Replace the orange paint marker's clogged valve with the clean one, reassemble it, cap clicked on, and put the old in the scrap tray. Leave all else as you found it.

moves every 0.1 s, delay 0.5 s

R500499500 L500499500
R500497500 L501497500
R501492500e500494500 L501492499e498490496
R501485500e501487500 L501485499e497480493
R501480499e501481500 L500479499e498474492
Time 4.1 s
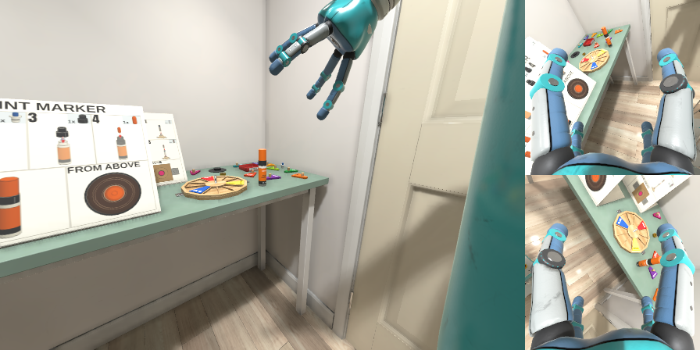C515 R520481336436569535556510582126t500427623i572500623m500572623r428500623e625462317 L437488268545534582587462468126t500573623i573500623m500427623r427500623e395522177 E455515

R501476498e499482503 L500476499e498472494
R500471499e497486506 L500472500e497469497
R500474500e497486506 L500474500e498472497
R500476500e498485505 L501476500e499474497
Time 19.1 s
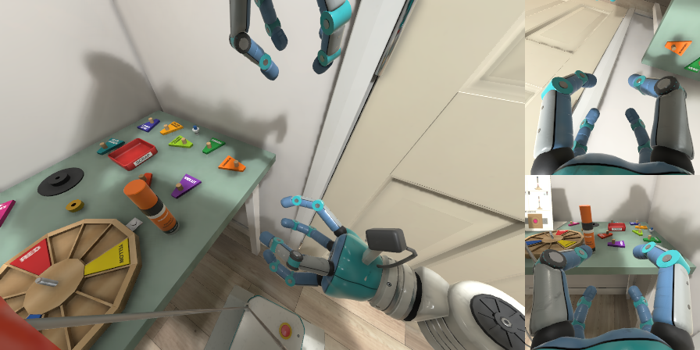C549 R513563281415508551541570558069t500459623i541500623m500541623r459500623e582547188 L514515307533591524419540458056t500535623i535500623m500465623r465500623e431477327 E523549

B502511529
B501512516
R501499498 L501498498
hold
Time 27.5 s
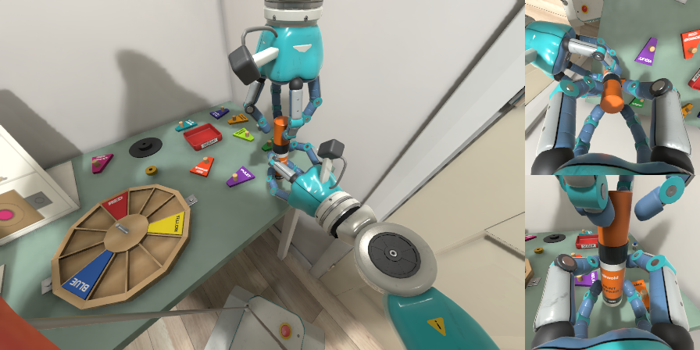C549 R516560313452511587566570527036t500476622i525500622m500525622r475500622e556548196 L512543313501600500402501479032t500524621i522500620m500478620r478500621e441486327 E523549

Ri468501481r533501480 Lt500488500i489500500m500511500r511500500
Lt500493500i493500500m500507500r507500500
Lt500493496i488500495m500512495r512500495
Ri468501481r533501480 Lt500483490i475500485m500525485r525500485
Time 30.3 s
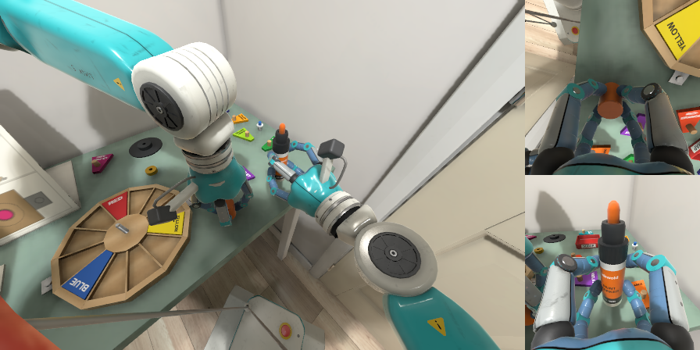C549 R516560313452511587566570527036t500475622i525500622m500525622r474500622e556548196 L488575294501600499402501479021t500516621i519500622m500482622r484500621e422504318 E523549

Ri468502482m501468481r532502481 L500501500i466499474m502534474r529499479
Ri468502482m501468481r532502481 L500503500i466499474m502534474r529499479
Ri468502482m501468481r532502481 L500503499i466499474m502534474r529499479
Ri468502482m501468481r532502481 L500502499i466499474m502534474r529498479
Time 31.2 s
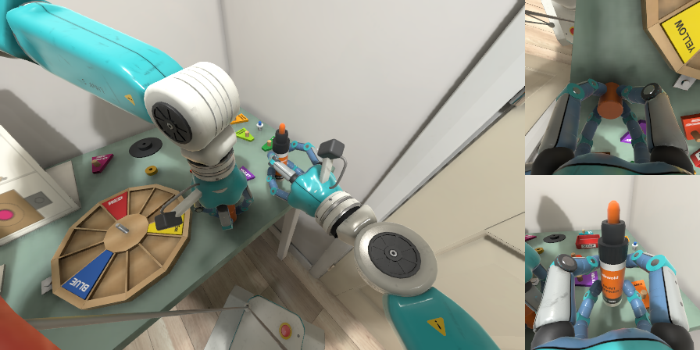C549 R516560313452511587566570527036t500475622i525500622m500525622r474500622e556548196 L488578294500600499402500479021t500516621i519500622m500482622r484500621e423505318 E523549

Ri468502482m501468481r532502481 Lt501478486i463498471m503536471r532498476
Ri469502482m501468481r532502481 Lt501478486i463498471m503536471r531498476
Ri469502482m501468481r532502481 Lt501478486i463498471m503536471r531498477
Ri468502482m501468481r532502480 L499499500t501482489i468499478m502531478r526498482
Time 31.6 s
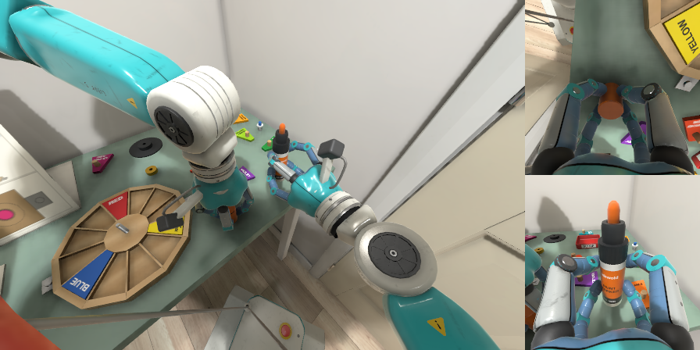C549 R515560313452511587566570527036t500475622i525500622m500525622r474500622e556548196 L488578294500600499402500479021t500516621i519500622m500482622r484500621e423505318 E523549

Ri468502482m501468481r532502480 Lt500493497i486499494m501514494r511499495
Ri468502482m501468481r532502480 Lt500501500i501500500m500499500r499500500
Ri468502482m501468481r532502481 Lt500502500i502500500m500498500r498500500
Ri468502482m502468481r532502481 Lt500503500i502500500m500498500r498500500
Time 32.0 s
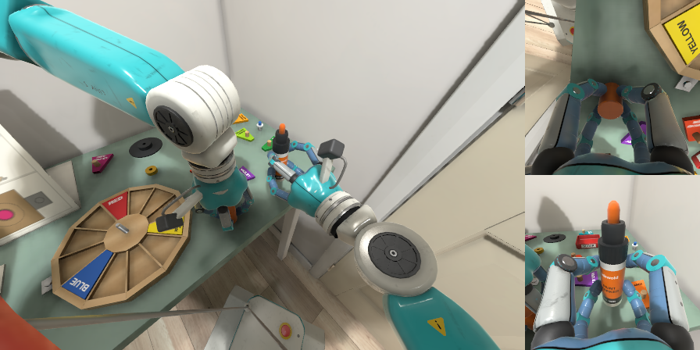C549 R516560313452511587566570527036t500475622i525500622m500525622r474500622e556548196 L488578294500600499402500479021t500516621i519500622m500482622r484500621e423505318 E523549

Ri468502482m502468481r532502481 Lt500503500i503500500m500497500r497500500
Ri468503482m502468481r532502480 Lt500506500i505500500m500495500r493500500
Ri468503482m502468481r532502480 Lt500506501i505500500m500495500r493500501
Ri468503482m502468481r532503481 Lt500505501r494500501
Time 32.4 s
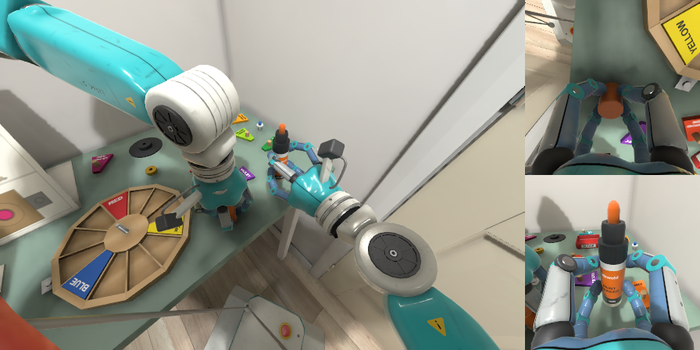C549 R516560313452511587566570527036t500475622i525500622m500525622r475500622e556548196 L488578294500600499402500479024t500518622i520500623m500480622r483500622e422505318 E523549

Ri468503482m502468481r532503481 Lt500503501m500498501
Ri468503482m502468481r532503480 L500498500r498500501
Ri468503482m502468481r532503480 L500492500
Ri468503482m502468481r532503480 L500484500t500501500
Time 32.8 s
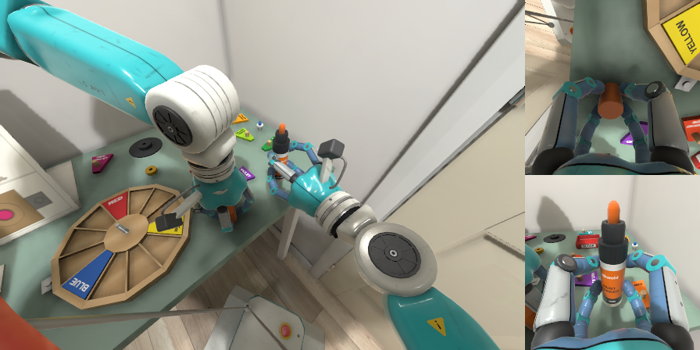C549 R515560313452511587566570527036t500475622i525500622m500525622r475500622e556548196 L487578294500600499402500479033t500522622i524500623m500476622r478500622e422505318 E523549

Ri468503481m502468480r532503480 L500478499
Ri468503481m502468480r532503480 L501475498500500499500
Ri468503481m502468480r532503480 L505467495500501499500
Ri468503481m502468480r532503480 L509459492
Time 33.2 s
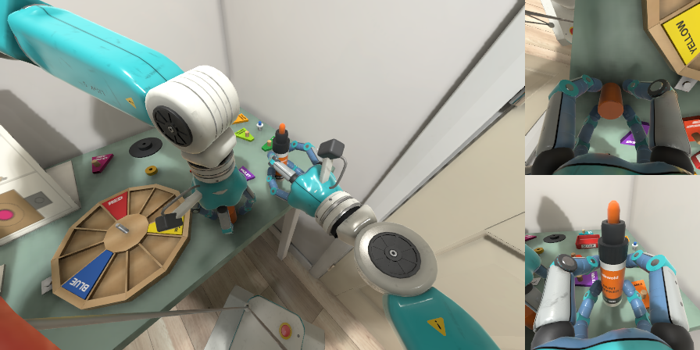C549 R515560313452511587566570527036t500475622i525500622m500525622r475500622e556548196 L487578294500600499402500479040t500526623i527500623m500473623r474500623e422504318 E523549

Ri468503481m502468480r533503480 L517453495500501500500
Ri468503481m502468480r533503480 L524451502
Ri468503481m502468480r533503480 L529454515500501500500
Ri468503481m502468480r532503480 L531460527499501500500
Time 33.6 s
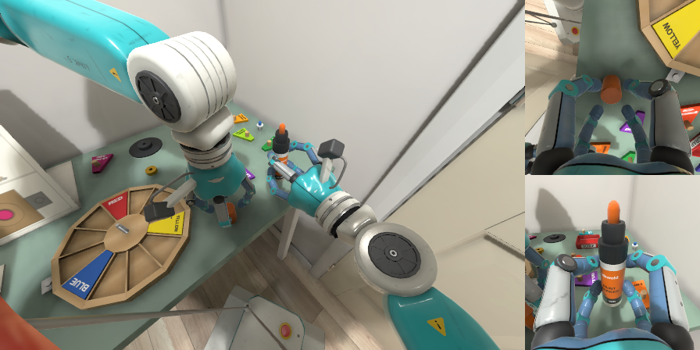C549 R515560313452511587566570527036t500475622i525500622m500525622r475500622e556548196 L488569294501600499402501479040t500527623i527500623m500473623r473500623e423499321 E523549

Ri468503481m502468480r532503480 L531466535499502499500
Ri468503481m502468480r532503480 L531472538
Ri468503481m502467480r532503480 L525486532
Ri468503481m502467480r532503480 L518500523
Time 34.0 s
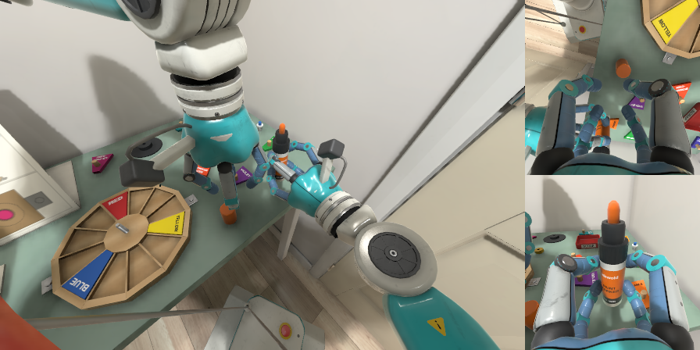C549 R515560313452511587566570527036t500475622i525500622m500525622r475500622e556548196 L496549294501600500402501481040t500527623i527500623m500473623r473500623e432489326 E523549

Ri468503481m502467480r532503480 L509512512
Ri468503481m502467480r532503480 L503518504
Rt500521489i468503481m502467480r532503480 L500520500e499514497
Ri468503481m502467480r532503480 L500517499e499513497
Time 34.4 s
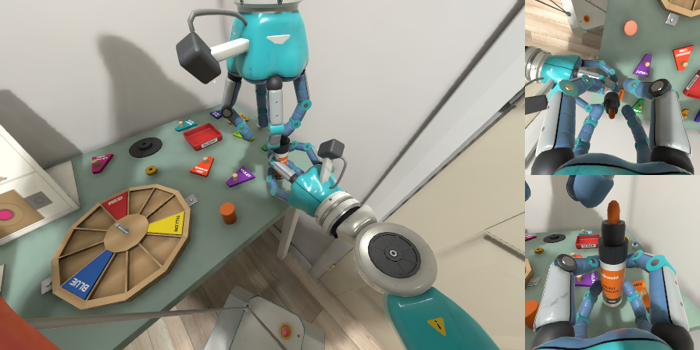C549 R516560313452511587566570527036t500475622i525500622m500525622r475500622e556548196 L509536309502600499402502482040t500527623i527500623m500473623r473500623e439481328 E523549

Ri468503481m502467480r532503480 L500510499e500508498
Ri468503481m502467480r533503480 Le500503499
Rt500522489i468503481m502467480r533503480
Ri468503481m502467480r533503480 L499498499500501500500
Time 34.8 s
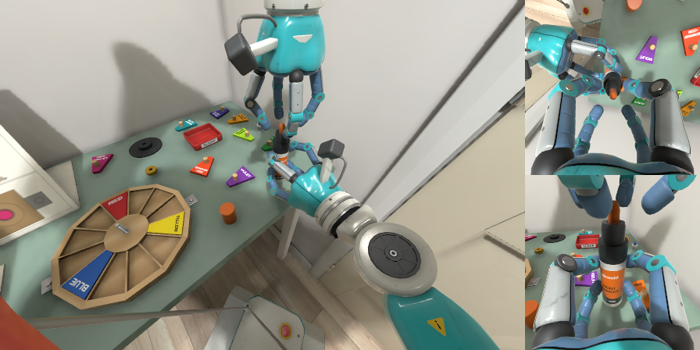C549 R516560313452511587566570527036t500475622i525500622m500525622r475500622e556548196 L513542313502600499402502483040t500527623i527500623m500473623r473500623e441485327 E523549

Ri468503481m502467480r533503480
Ri468503481m502467480r533503480
Rt500521489i468503481m502467480r532503480 L500499500t500497501i498500501m500504500r504500500
Ri468503481m502467480r532503480 Lt500489501i489500501m500512500r512500500
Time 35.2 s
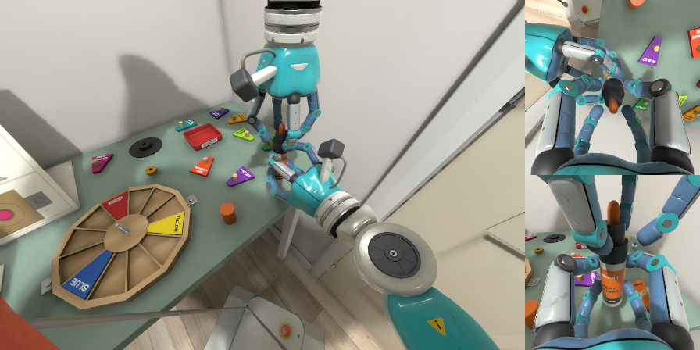C549 R515560313452511587566570527036t500475622i525500622m500525622r475500622e556548196 L513546313502600499402502482040t500527623i527500623m500473623r473500623e441487327 E523549

Ri468503481m502467480r532503480 Lt500488500m500512500r512500500
Ri468503481m502467480r533503480 Lt500493500i490500500
Ri468503481m502467480r533503480 Lt500491496i488500495m500512495r512500495
Ri468503481m502467480r533503480 Lt500485492i479500488m500521488r520500488
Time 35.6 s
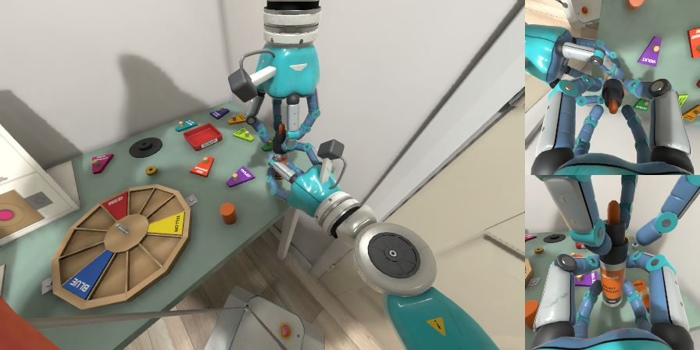C549 R515560313452511587566570527036t500475622i525500622m500525622r475500622e557548196 L513546313502600499401502483040t500527623i527500623m500473623r473500623e441487327 E523549

Ri468503481m502467480r533503480 L500498499500497500500m500520488r520500488
Ri468503481m502467480r533503480 L500498499500478500500t500485491i480500487m500519488
Ri468503481m502467480r533503480 L500498499500456500500t500482489i477500485m500523485r522500485
Ri468503481m502467479r533503480 L500498499500445500500t500481488i475500484m500524484r525500484
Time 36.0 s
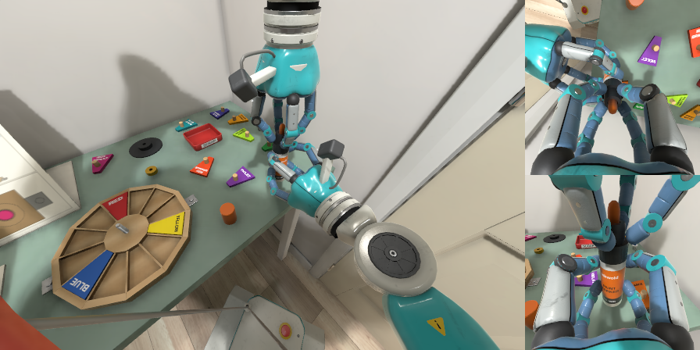C549 R516560313452511587566570527036t500475622i525500622m500525622r475500622e557548196 L513546313502600499401502483020t500517624i517500624m500484624r484500624e441487327 E523549

Ri467503481m502467479r533503480 L500498499500442500500t500481488i475500483m500526482r526500482
Ri467503481m502467479r533503480 L500498499499442500500t500480487i474500481m500527480r528500480
Ri467503481m502467479r533503480 L500498499499442500500t500479487i473500481m500528480e500515495
Ri467503481m502467479r533503480 L500498500499441501500m500528479r529500479
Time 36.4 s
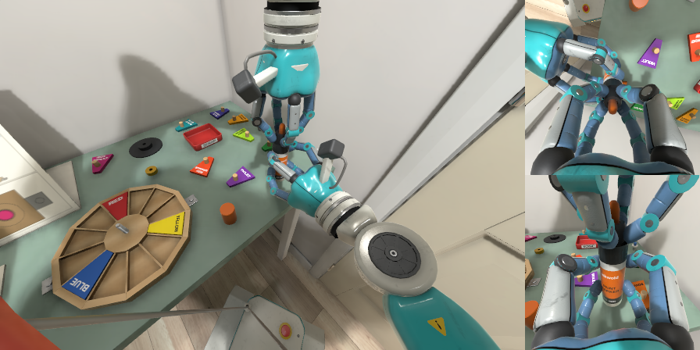C549 R515560313452511587566570528036t500475622i525500622m500525622r475500622e557548196 L513546313502600499407501462016t500515623i515500622m500486622r486500622e441488326 E523549

Ri468503481m502467479r533503480 L500498499499441501500
Ri468503481m502466479r533503480 L500497499500442500500
Ri468503481m502466479r533503480 L500498499500442500500
Ri467503480m502466479r533503480 L500498499500442500500
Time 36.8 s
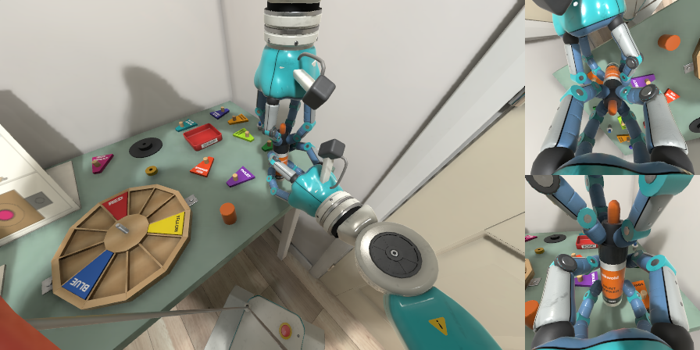C549 R516560313452511587566570528036t500475622i525500622m500525622r475500622e557548196 L513546313501600500466500406015t500514622i514500621m500486622r486500622e441493325 E523549

Ri468503481m502466479r533503480 L500498499500442501500e501505498
Ri468503481m502466479r533503480 L500497500500442501500
Ri468503481m502466479r533503480 L500497500500442500500e500498501
Ri468503481m502467479r533503480 L500498499500442500500
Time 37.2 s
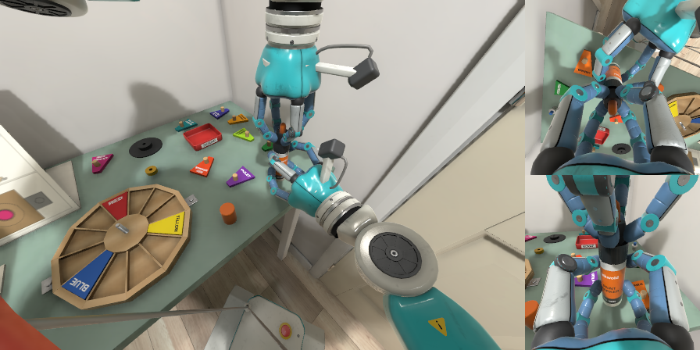C549 R516560313452511587566570528036t500476622i525500622m500525622r475500622e557548196 L513546313501600499549499413015t500514622i514500621m500486622r486500622e441499323 E523549

Ri468503481m502467479r533503480 L500498499500442500500e500499500
Ri468503481m502466479r533503480 L500498499499442500500
Ri468503481m502466479r533503480 L500497500500442501500e500500500
Ri468503481m502466479r533503480 L500498500500442501500e500498501
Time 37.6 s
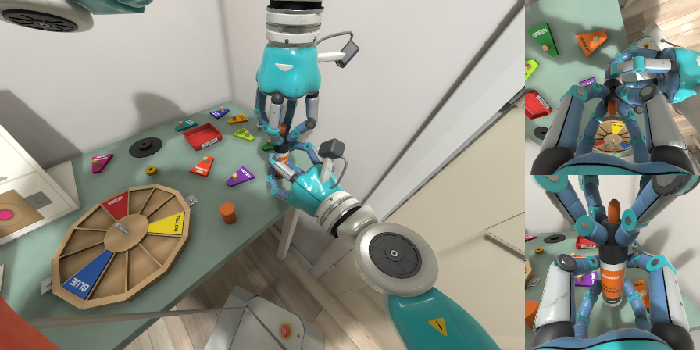C549 R516560313452511587566570528036t500476622i525500622m500525622r475500622e556548196 L513546313500600499598500480014t500514622i514500621m500487622r486500622e442500322 E523549

Ri468503481m502466479r533503480 L500497500500442500500
Ri468503481m502466479r532503480 L500498499499442500500e499500500
Ri467503481m502467479r532503480 L499498499499442501500
Rt500521490i468503481m502466479r532503480 L500497500500442501500e499497502
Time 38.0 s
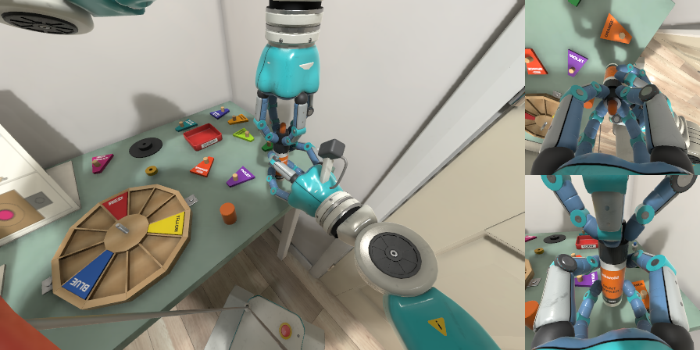C549 R516560313452511587566570528036t500476622i525500622m500525622r475500622e557548196 L513546313501600498579500561014t500514622i514500621m500487622r486500622e441501321 E523549

Ri467503480m502466478r532503480 L500498499500442501500
Ri468503481m502466479r533503480 L500497500500442501500
Ri468503481m502467479r532503480 L499498499499444500500
Ri468503481m502467480r532503480 L500498499500463500500t500479486i474501482m499528480r528501479
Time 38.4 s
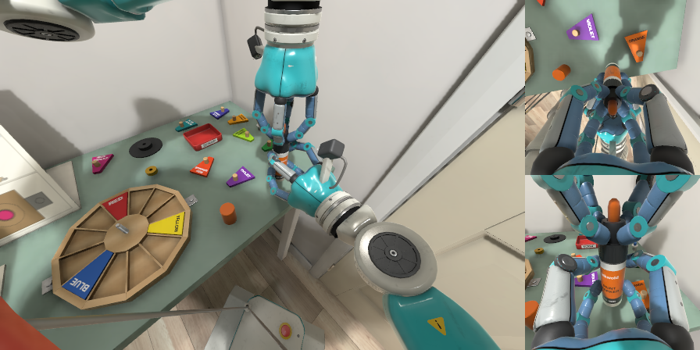C549 R516560313452511587566570528036t500476622i525500622m500525622r475500622e557548196 L513546313501600498507502600014t500514622i514500621m500487622r486500622e441502321 E523549

Ri467503481m502467480r532503481 L500498499500486500500
Ri468503481m502467480r532503481
Ri468503481m502467480r532503481 L500498499500500500500
Rt500521490i468503481m502467480r532503481
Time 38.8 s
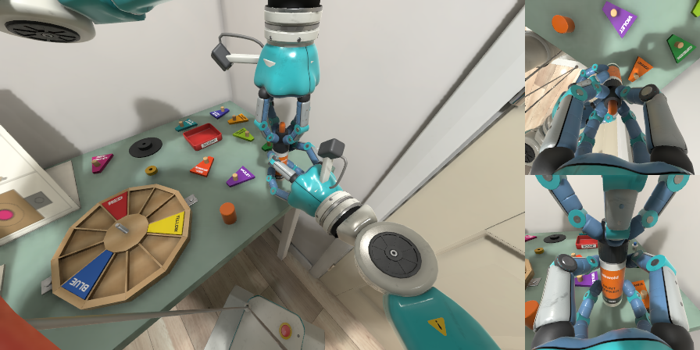C549 R516560313452511587566570528036t500475622i525500622m500525622r475500622e556548196 L513546313501600499429502571014t500514622i514500621m500487622r486500622e441505319 E523549

Ri468503481m502467480r532503481 Lt500482489i478501486m499524484r524501484
Ri468503481m503467480r532503481 Lt500493497i491500496m500510495r510500495
Ri468503481m503467480r531503481 Lt500501500i501500500m500499500r499500500
Rt500520490i468503481m503467480r531503481 Lt500502500i502500500m500498500r498500500
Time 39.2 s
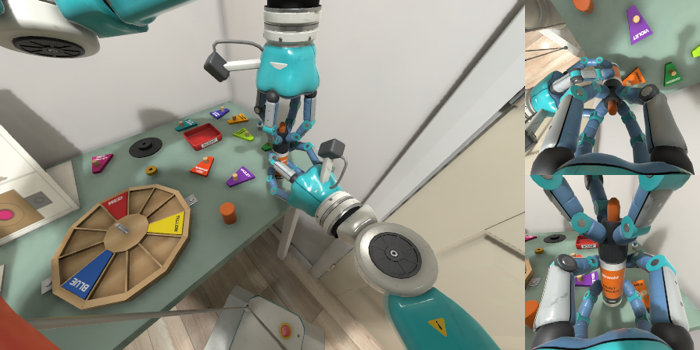C549 R516560313452511587566570528036t500475622i525500622m500525622r475500622e556548196 L513546313502600499415502553014t500514622i514500621m500487622r486500622e441506319 E523549

Ri468503481m503467479r531503481 Lt500503500i503500500m500497500r497500500
Ri468503481m503467479r532503481 Lt500503500i503500500m500497500r497500500
Rt500521490i467503481m503467479r532503481 Lt500506500i506500500m500494500r494500500
Ri467503481m503467479r532503481 Li505500501m500494501
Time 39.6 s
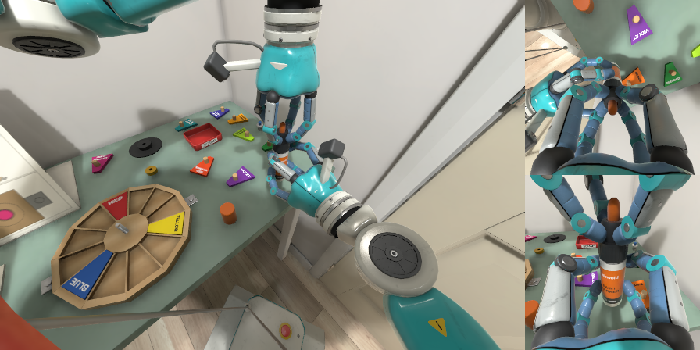C549 R516560313452511587566570528036t500475622i525500622m500525622r475500622e557548196 L513546313502600499415502553016t500515622i515500622m500486622r486500622e441506319 E523549

Ri467503481m503467479r532503481 L499499500i504500501m500495501r495500501
Ri468503481m503467479r532503481
Ri468503481m503467479r532504481 L499499500500503500500i502500500m500498500
Ri468503481m503467480r531504481 L499499499500522500500
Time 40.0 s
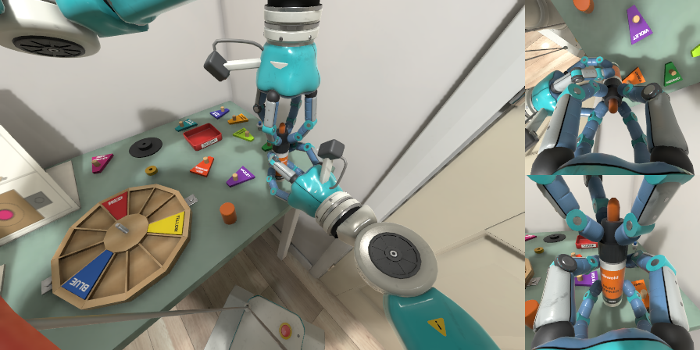C549 R516560313452511587566570527036t500475622i525500622m500525622r475500622e556548196 L513545313502600499415502553023t500519623i518500622m500483622r482500622e441506319 E523549

Ri468503481m503467480r531504481 L499499500501545500500i501500500m500499500
Rt500520490i468504481m503467479r531504481 L500499500501557499500
Ri468504481m503467479r531504481 L500498500500560499500
Ri468504481m503467479r531504481 L500498500501560500500
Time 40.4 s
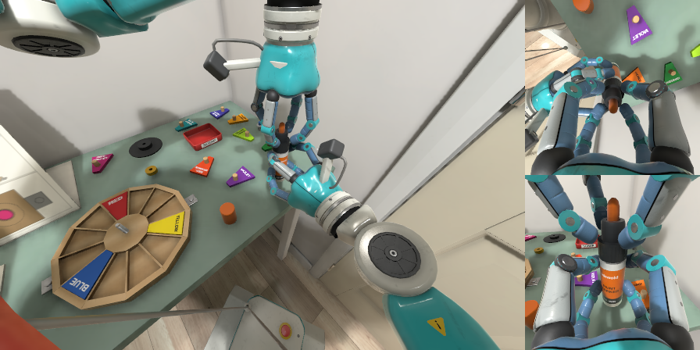C549 R516560313452511587566570527036t500475622i525500622m500525622r475500622e556548196 L513545313502600499416502554033t500523623i522500623m500478623r477500623e441506319 E523549

Rt500521490i468504481m503467479r532504481 L500499500501560500500
Ri468503481m503467479r532504481 L500499499501560499500
Ri468504481m503467479r532504481 L499499500501560499500
Ri468504481m503467479r532504481 L499499499501561500500
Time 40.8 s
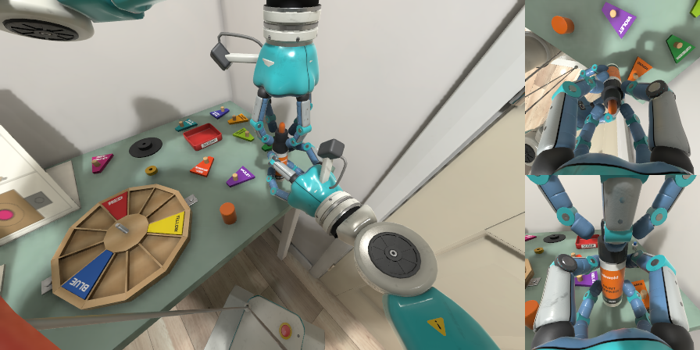C549 R515560313452511587566570527036t500475622i525500622m500525622r474500622e556548196 L513546313502600498466502594034t500523623i524500623m500477623r477500623e441500322 E523549

Ri468504481m503467479r532504481 L500498499500561500500
Ri468504481m503467479r531504481 L500498499500560499500
Ri468504481m503467480r531504482 L500499500501560499500
Ri468504481m503467479r531504481 L500499500501560499500
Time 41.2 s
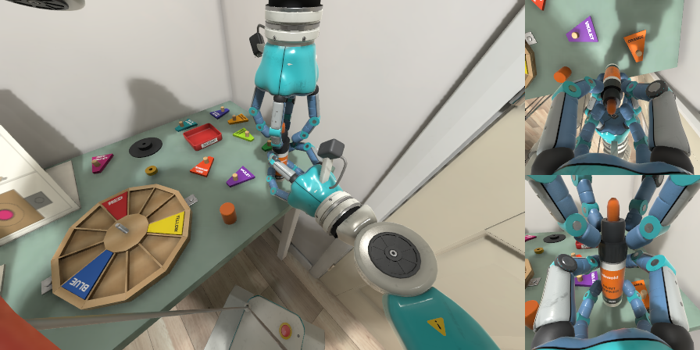C549 R515560313452511587566570527036t500475622i525500622m500525622r474500622e556548196 L513546313501600499551500586034t500523623i524500623m500477623r477500623e441493325 E523549

Ri468504481m503467479r531504481 L500499499501560500500
Rt500520490i468504481m503467479r531504481 L500499499501560500500
Ri468504481m503467480r531504482 L500499499501561500500
Ri468504481m503467479r531504481 L500498500500561499500
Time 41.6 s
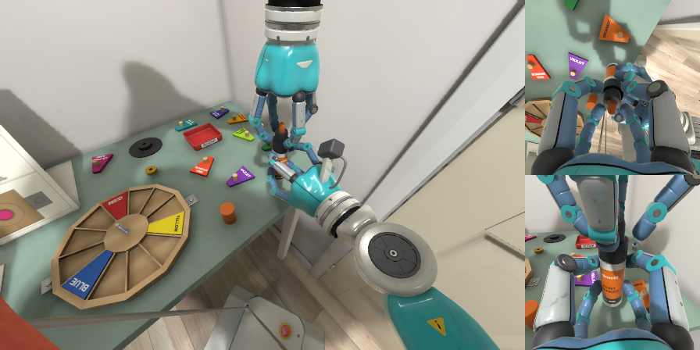C549 R515560313452511587566570527036t500475622i525500622m500525622r474500622e556548196 L512546313501600499599499515034t500523623i524500623m500477623r477500623e441488326 E523549

Ri468504481m503467479r532504481 L500498500500560500500
Rt500521490i468504481m503467479r532504481 L499499500501560500500
Ri468504481m503467479r532504481 L500499499501560499500
Ri468504481m503467479r532504481 L500499499501560499500
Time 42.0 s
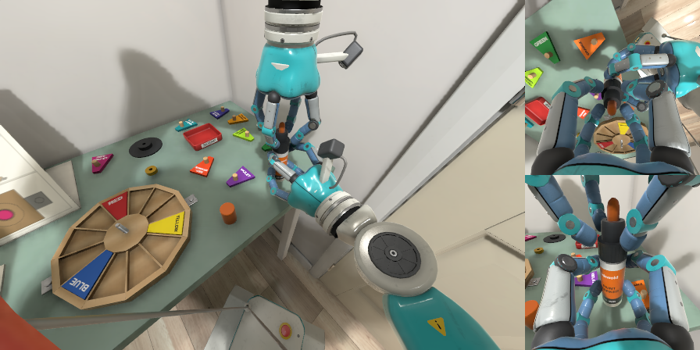C549 R515560313452511587566570527036t500475622i525500622m500525622r474500622e556548196 L513546313501600500574499433034t500523623i524500623m500477623r477500623e442483327 E523549

Ri468504481m503467480r531504482 L500499499501560500500
Ri468504481m503467480r531504482 L500499500501561500500
Ri468504481m503467479r531504481 L500499500501558500500
Ri468504481m503467479r531504481 L499499500500538500500
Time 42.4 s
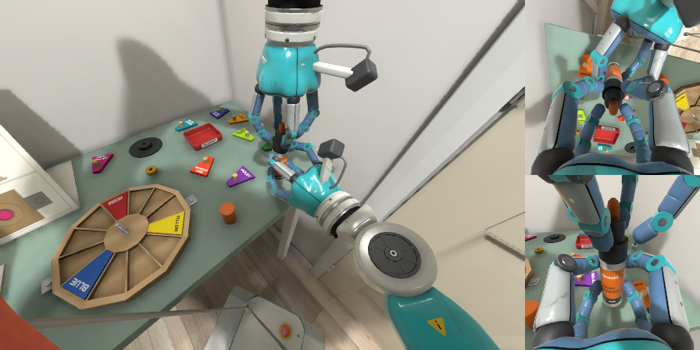C549 R515560313452511587566570527036t500475622i525500622m500525622r474500622e556548196 L513546313501600500494500400034t500523623i524500623m500477623r477500623e442479328 E523549

Rt500520490i468504481m503467480r531504482 L500498499500515500500
Ri468504481m503467480r531504482
Ri468504481m503467479r531504481 L500499499
Ri468504481m503467479r531504481 Lt500498500i497500500m500503500r503500500
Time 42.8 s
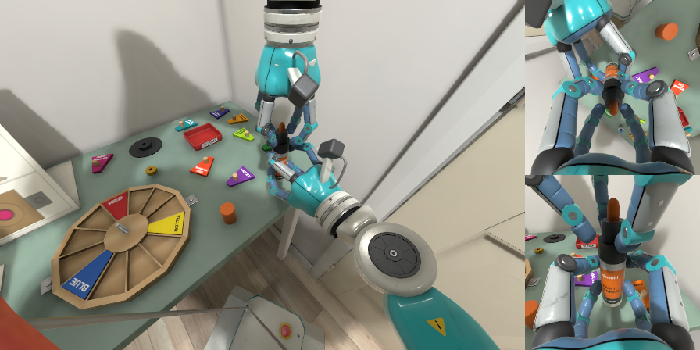C549 R515560313452511587566570527036t500475622i525500622m500525622r474500622e556548196 L513546313502600499419501442034t500523623i524500623m500477623r477500623e443476329 E523549

Ri468504481m503467479r531504481 Lt500489500i489500500m500510500r510500500
Rt500521490i468504481m503467479r532504481 Lt500495498i491500497m500509497r510500496
Ri467504481m503467479r532504481 Lt500499500i498500500m500502500r502500500
Ri467504481m503467479r532504481 Lt500499500i497500500m500503500r503500500
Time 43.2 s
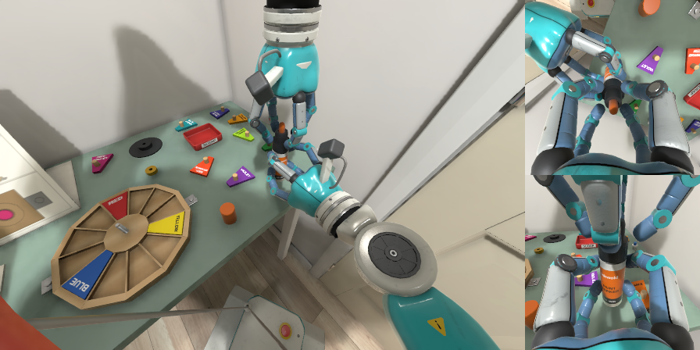C549 R515560313452511587566570527036t500475622i525500622m500525622r474500622e556548196 L513546313502600499408501462034t500523623i524500623m500477623r477500623e443476329 E523549

Ri468504481m503467480r531504481 Lt500488495i484500492m500515492r516500492
Ri468504481m503467479r531504481 Lt500477487i470500479m500530480r531500479
Ri468504482m503467480r531504482 Lt500474482i464500470m500534472r536500470
Rt500520490i468504481m503467480r531504482 L500498499500498500500t500476483m500532474
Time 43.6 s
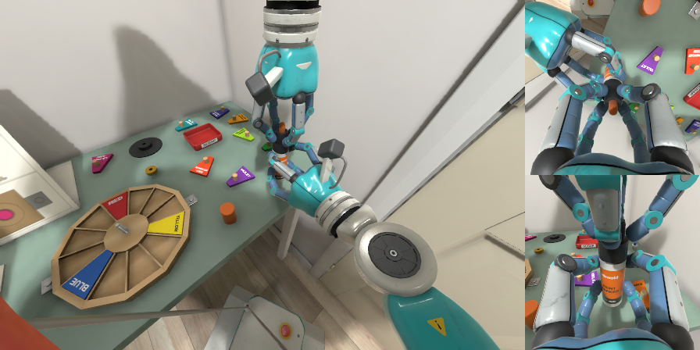C549 R516560313452511587566570527036t500475622i525500622m500525622r474500622e556548196 L513546313502600499408501462020t500518622i516500622m500484622r484500622e443476329 E523549

Ri468504481m503467480r531504482 L500498499500478500500i465500471m500531476r535500471
Ri468504481m503467480r531504482 L500498499499455500500t500477484m500530476
Ri468504481m503467479r531504481 L500498500499443500500i465500472
Ri468504481m503467480r531504482 L500499500499441500500
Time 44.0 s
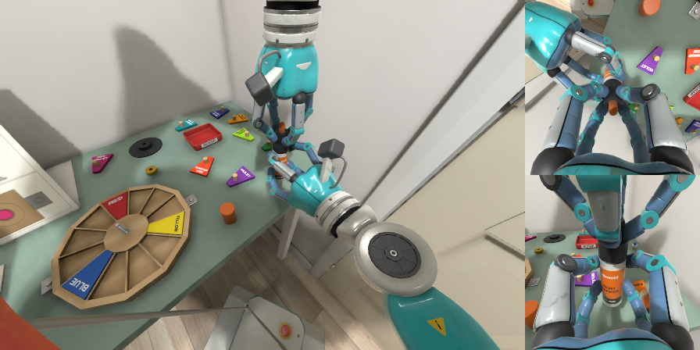C549 R515560313452511587566570527036t500475622i525500622m500525622r474500622e556548196 L513546313502600499408501462014t500515622i515500622m500487621r485500622e443476329 E523549

Ri468504481m503467480r531504482 L500499499499440500500
Ri468504481m503467479r531504481 L500498499499440500500
Ri468504481m503467480r531504482 L500498499499440500500
Ri468504481m503467480r531504481 L500498499499440500500t500478485m500529478
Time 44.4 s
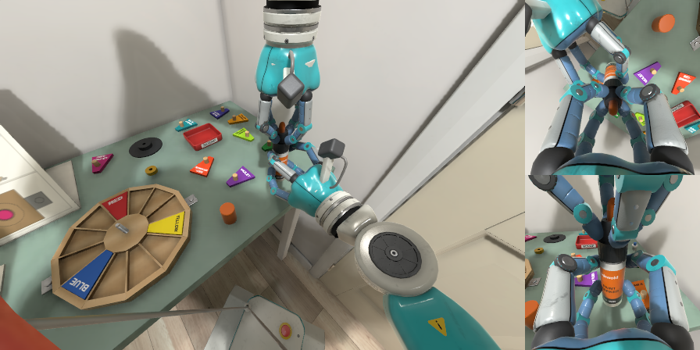C549 R516560313452511587566570528036t500475622i525500622m500525622r474500622e556548196 L513546313502600499441500420014t500514621i515500622m500487621r485500622e443478328 E523549

Ri468504481m503467480r531504482 L500498500499440500500
Ri468504481m503467480r531504481 L500498500499440500500
Ri467504481m503467480r531504482 L500498500499440500500
Ri468504482m503467480r531504481 L500499499499440500500
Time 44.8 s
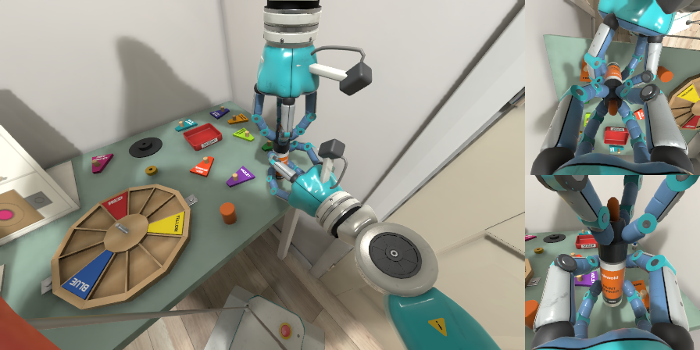C549 R516560313452511587566570528036t500475622i525500621m500525622r474500622e557548196 L513546313501600499524499403014t500514621i515500623m500487621r485500622e442481328 E523549

Ri468504482m503467480r531504482 L500498499500440500500
Ri469504482m503467480r531504482 L500498499500440500500
Ri468504481m503467480r531504481 L500498500500440500500
Ri468504482m503467480r531504482 L500499500499440500500
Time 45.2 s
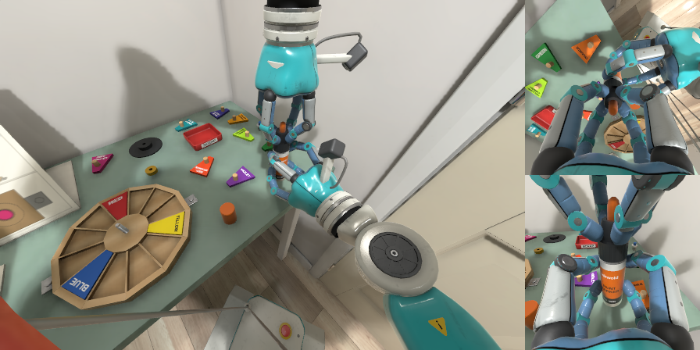C549 R516560313452511587566570528036t500475622i525500622m500525622r474500622e557548196 L512546313501600498590498457014t500515621i515500623m500487621r485500622e441485327 E523549

Ri468504482m503467480r531504482 L500499500499440501500
Ri469504482m503467479r531504481 L500499500499440501500
Ri468504481m503467479r531504481 L500498500500440501500
Ri468504482m503467480r531504482 L500499500500440501500
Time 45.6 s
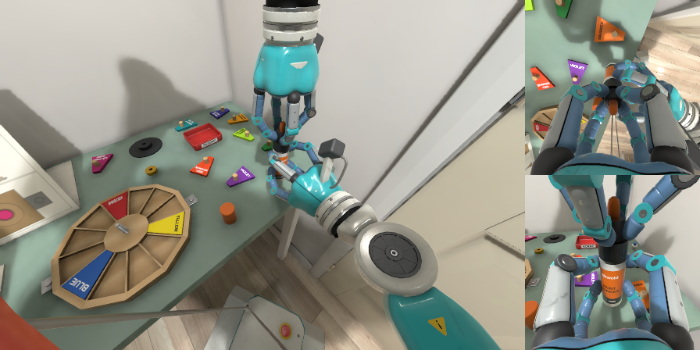C549 R516560313452511587566570528036t500475622i525500622m500525622r475500622e557548196 L512546313502600498591499542014t500515622i515500623m500487621r485500622e440490326 E523549

Ri468504482m503467480r531504482 L500499500499440501500i465500471m500528479r534500472
Ri468504481m503466479r531504481 L500499500499440501500
Ri468504481m503467480r531504482 L500498499500440501500
Ri468504481m503467480r531504482 L500498499500442501500
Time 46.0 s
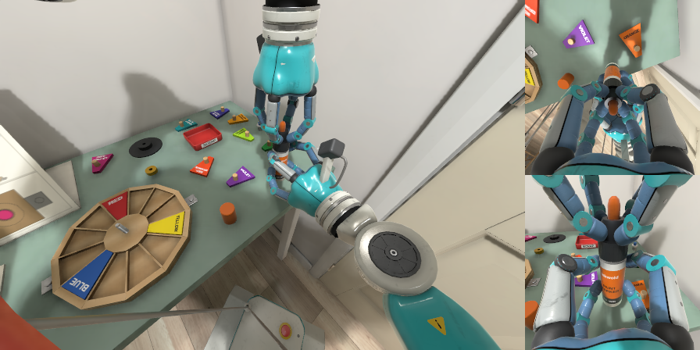C549 R515560313452511587566570528036t500475622i525500622m500525622r475500622e556548196 L512546313502600498525501597014t500515622i515500623m500487621r485500622e440495324 E523549

Ri467504480m503468480r531504481 L499499499500462500500
Ri467504480m503467480r531504482 L499499500500485500500
Ri467504480m503467479r531504481
Ri467504480m503467479r531504481
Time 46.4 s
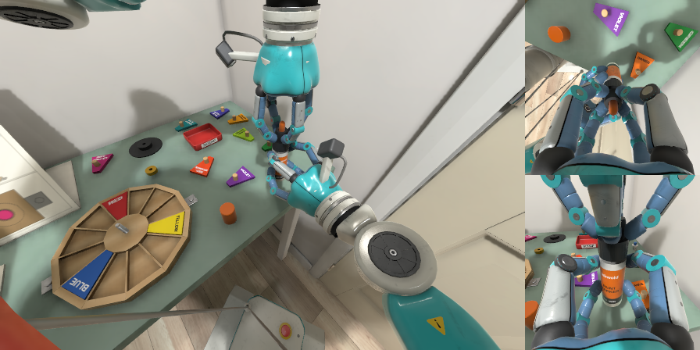C549 R515560313452511587566570527036t500475622i525500622m500525622r474500622e556548196 L513546313502600499441502581014t500515622i515500623m500487621r485500622e441501321 E523549

Ri467504480m503467479r531504481 Lt500482489i470500478m500523485r529500479
Ri467504480m503467479r531504481 Lt500493496i487500493m500510495r513500493
Ri467504480m503467479r531504482 Lt500501500i501500500m500499500r499500500
Ri467504480m503467479r531504482 Lt500502500i502500500m500498500r498500500
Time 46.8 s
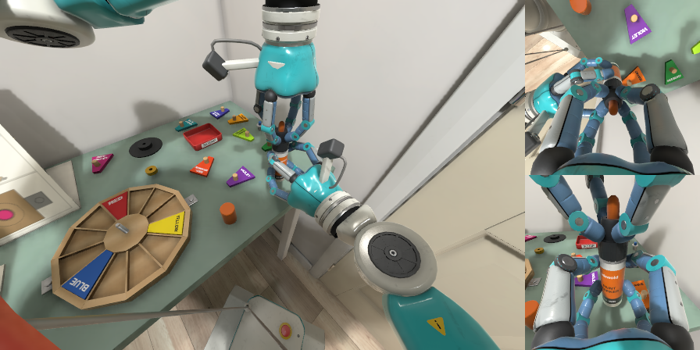C549 R515560313452511587566570528036t500475622i525500622m500525622r474500622e556548196 L513546313502600499417503556014t500515622i515500623m500487621r485500622e441504320 E523549

Ri467504480m503467479r531504482 Lt500503500i504500500m500497500r496500500
Ri467504480m503467479r531504482 Lt500504500i505500500m500497500r495500500
Ri467504480m503467479r531504481 Lt500505500i507500500m500493500r493500500
Ri467504480m503467479r531504481 Lt500505501m500493501
Ri467504480m503467479r531504482
Ri467504480m503467479r531504482 Lt500502501r498500501
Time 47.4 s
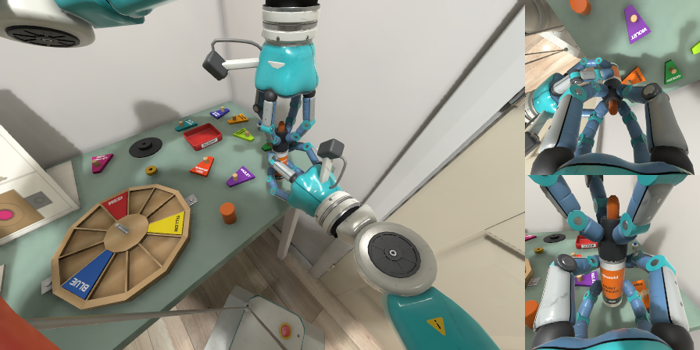C549 R515560313452511587566570527036t500475622i525500622m500525622r474500622e556548196 L513546314502600499417502556020t500517622i517500623m500484622r483500623e441504320 E523549

Ri467504480m503467479r531504482 L500499499500502500500m500498501
Ri467504480m503467479r531504481 L500499498500521500500
Ri467504480m503467479r531504481 L500499498501543499500t500501500
Ri467504480m503467479r531504482 L500498499501554499500
